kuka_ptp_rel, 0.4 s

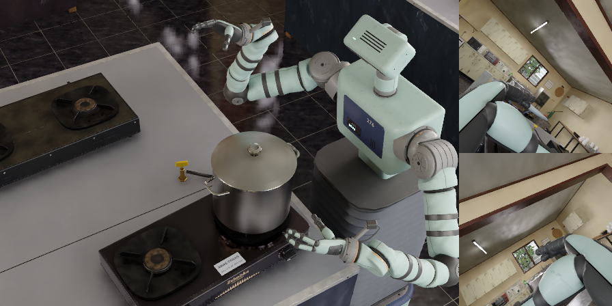R joints 62 41 15 134 50 -103 131, 484 -268 596, 83 56 9, 50 -79 35, 81, tips 13 -10 103, 18 89 104, 3 90 105. L joints 18 43 13 117 107 -39 58, 509 246 347, 21 -97 10, -96 -22 -18, 81, tips 13 10 103, 18 -89 104, 3 -89 105. Torso joints 224. Camera 1173 994 1524, -37 -62 -69, -86 50 1

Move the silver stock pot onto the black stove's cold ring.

R: PTP_REL {A1 -3.41, A2 -0.43, A3 -0.19, A4 0.34, A5 -3.08, A6 6.79, A7 -4.25}
R: GRIP(69.4)
R: SET_thumb({thumb_x 0.0, thumb_y 11.0, thumb_z 1.0})
R: SET_index({index_x 0.0, index_y -11.0, index_z 1.0})
R: SET_middle({middle_x 0.0, middle_y -12.0, middle_z 0.0})
L: PTP_REL {A1 -0.14, A2 -1.26, A3 0.12, A4 0.90, A5 0.60, A6 -0.60, A7 -3.31}
L: GRIP(69.1)
L: SET_thumb({thumb_x 0.0, thumb_y -11.1, thumb_z 1.0})
L: SET_index({index_x 0.0, index_y 11.0, index_z 1.0})
L: SET_middle({middle_x 0.0, middle_y 12.0, middle_z 0.0})
